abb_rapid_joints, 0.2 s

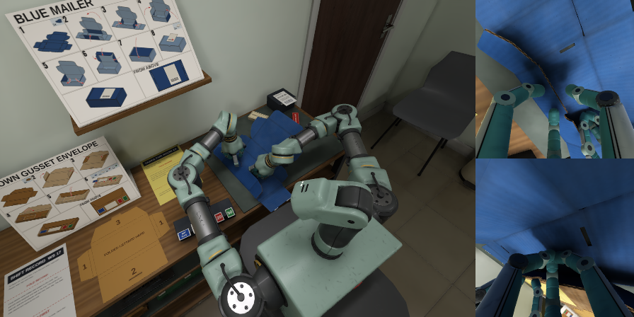R joints 91 40 -99 133 -152 89 125, 465 -106 24, 47 19 -86, -58 81 -14, 0, tips 0 -7 145, 1 3 144, -8 -1 146. L joints 92 2 -88 66 -121 105 -52, 560 -63 54, 2 -10 -99, 13 -99 10, 39, tips 0 27 146, 23 -13 145, -25 -16 146. Torso joints 286. Base. Camera -42 234 862, 57 -29 -77, -52 -85 -6
T_ROB_R: MoveAbsJ [90.8,40.1,-98.6,133.3,-151.7,89.5,125.1], vmax, fine, tool0;
T_ROB_R: g_MoveTo 0.0;
T_ROB_R: Set_thumb [0.0,-6.7,144.5];
T_ROB_R: Set_index [0.9,3.1,144.3];
T_ROB_R: Set_middle [-7.9,-0.5,146.3];
T_ROB_L: MoveAbsJ [92.1,1.6,-87.9,65.6,-120.7,105.3,-51.5], vmax, fine, tool0;
T_ROB_L: g_MoveTo 39.3;
T_ROB_L: Set_thumb [0.0,27.2,146.5];
T_ROB_L: Set_index [22.8,-12.7,145.5];
T_ROB_L: Set_middle [-25.0,-16.0,145.8];
Set_torso [286.3];
Set_base [0.0,0.0,0.0];

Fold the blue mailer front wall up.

T_ROB_R: MoveAbsJ [90.0,40.1,-98.7,132.4,-150.9,88.5,124.6], vmax, fine, tool0;
T_ROB_R: g_MoveTo 45.3;
T_ROB_R: Set_thumb [0.0,21.6,124.7];
T_ROB_R: Set_index [-30.1,-17.9,110.3];
T_ROB_R: Set_middle [30.4,-17.8,109.6];
T_ROB_L: MoveAbsJ [89.7,0.1,-88.3,63.4,-121.2,103.2,-51.5], vmax, fine, tool0;
T_ROB_L: g_MoveTo 25.1;
T_ROB_L: Set_thumb [0.0,27.7,146.5];
T_ROB_L: Set_index [22.0,-10.3,145.7];
T_ROB_L: Set_middle [-23.0,-7.0,145.8];
Set_torso [285.5];
Set_base [0.0,-0.1,0.0];
